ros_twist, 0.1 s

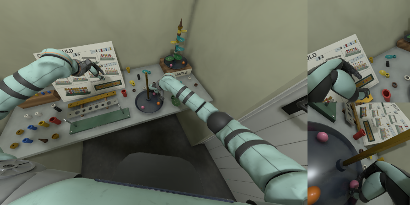R 566 67 25, 19 -8 -98, 39 92 0, 7, tips 13 25 104, 13 53 105, 5 37 54. L 497 323 216, 18 -38 -91, -90 -43 0, 15, tips 13 -20 104, 13 -59 105, 5 -37 62. Base. Camera 125 11 573, 55 8 -83, 12 -99 -1

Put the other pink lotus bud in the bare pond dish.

right_twist: {linear: {x: -0.003, y: -0.002, z: -0.015}, angular: {x: 0.00, y: 0.00, z: 0.00}}
right_gripper: {position: 0.000}
right_thumb: {thumb_x: 0.000, thumb_y: 0.000, thumb_z: 0.000}
right_index: {index_x: 0.000, index_y: 0.000, index_z: 0.000}
right_middle: {middle_x: 0.000, middle_y: 0.000, middle_z: 0.000}
left_twist: {linear: {x: 0.000, y: 0.000, z: 0.000}, angular: {x: 0.00, y: 0.00, z: 0.00}}
left_gripper: {position: 0.015}
left_thumb: {thumb_x: 0.000, thumb_y: 0.000, thumb_z: 0.000}
left_index: {index_x: 0.000, index_y: 0.000, index_z: 0.000}
left_middle: {middle_x: 0.000, middle_y: 0.000, middle_z: 0.000}
cmd_vel: {linear: {x: 0.000, y: 0.000}, angular: {z: 0.00}}
